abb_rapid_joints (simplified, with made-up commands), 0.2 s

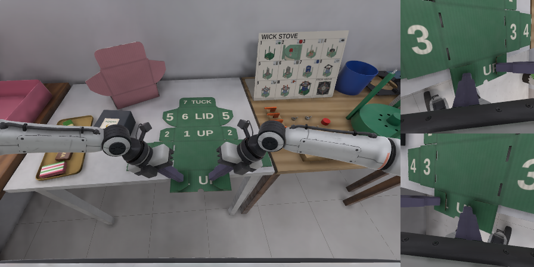R joints 62 42 -90 107 80 -51 59, 390 -44 25, -1 50 -87, 3 -87 -50, 0. L joints 80 45 -115 110 86 -36 63, 386 72 22, 2 -50 -87, 2 -87 50, 0. Torso joints 388. Base. Head 0 52. Camera 144 0 571, 62 0 -78, 0 -100 0
T_ROB_R: MoveAbsJ [62.2,42.4,-90.5,106.8,79.5,-51.1,58.9], v10, fine, tool0;
T_ROB_R: g_MoveTo 0.0;
T_ROB_L: MoveAbsJ [80.5,44.5,-114.7,109.6,86.1,-35.6,62.7], v10, fine, tool0;
T_ROB_L: g_MoveTo 0.0;
Set_torso [388.1];
Set_base [0.0,0.0,0.0];
Set_head [-0.1,51.6];

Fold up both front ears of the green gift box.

T_ROB_R: MoveAbsJ [61.8,42.0,-90.7,106.1,79.5,-50.7,58.7], v20, fine, tool0;
T_ROB_L: MoveAbsJ [80.2,44.3,-114.7,109.2,86.7,-35.4,62.1], v10, fine, tool0;
Set_torso [387.1];
Set_base [0.1,0.0,0.0];
